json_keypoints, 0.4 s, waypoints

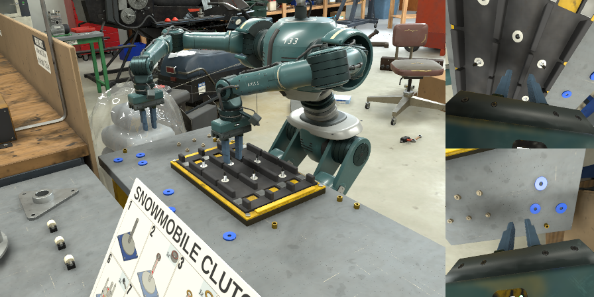R 499 -229 101, -1 0 -100, 100 7 -1, 22. L 389 121 79, 0 0 -100, 100 8 0, 33. Base. Camera 979 1039 585, -48 -78 -40, -84 54 -5
{"right": {"points": [499.4, -229.5, 220.5, 477.7, -231.0, 100.6, 519.7, -228.0, 100.4]}, "left": {"points": [389.2, 120.8, 199.2, 415.6, 123.1, 79.2, 362.7, 118.7, 79.2]}, "base": [0.0, 0.0, 0.000]}

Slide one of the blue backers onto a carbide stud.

{"right": {"points": [499.8, -229.7, 220.1, 478.1, -231.1, 100.3, 520.0, -228.1, 100.0]}, "left": {"points": [532.0, 81.4, 197.0, 560.7, 96.1, 77.0, 504.1, 66.1, 76.9]}}
